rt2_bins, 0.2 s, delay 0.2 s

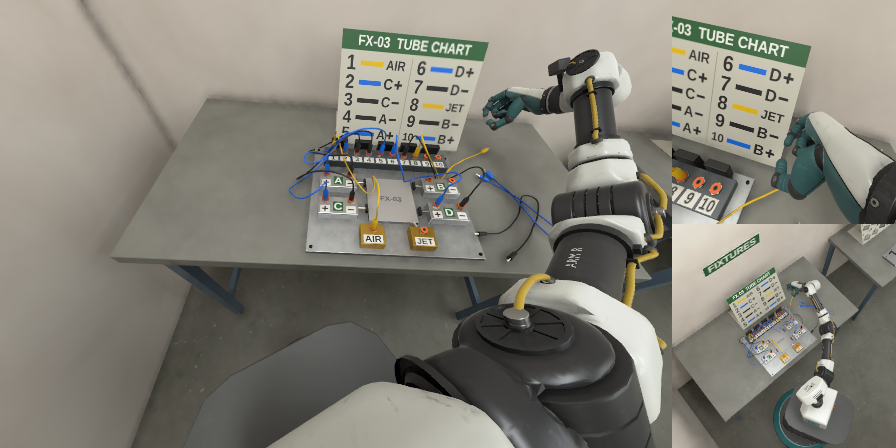R 477 -718 138, 31 37 -88, 86 -50 9, 11, tips 17 29 106, 18 66 108, 6 43 74, -10 40 66, -21 39 59. Base. Head -27 48. Camera 141 -43 487, 46 -30 -84, -45 -89 7

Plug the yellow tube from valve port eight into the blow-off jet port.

0 128 128 128 128 128 128 225 128 128 128 128 128 128 128 128 128 128 128 128 128 128 128 118 109 132 128 128
